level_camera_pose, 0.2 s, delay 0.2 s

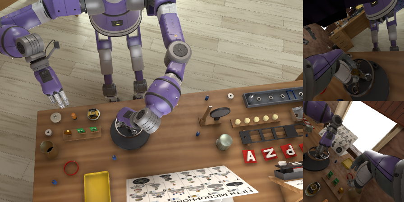R -313 904 476, 10 98 -19, 47 -21 -85, 36, tips 15 21 124, 24 72 125, 6 72 125, -10 40 66. L -65 1046 441, -1 100 -1, 79 0 -61, 20, tips 16 -30 124, 24 -65 125, 7 -64 126, -10 -43 56. Base. Camera 1147, 2 89 46, 100 -3 0
R422726369510598481547479415036t500500500i500500500m500500500r500500500 L484761360499600499579500439020t500500500i500500500m500500500r500500500 B500500500

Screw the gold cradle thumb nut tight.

Rr500500499 L484761360500600500573500432005t498490497i499506498m499506497
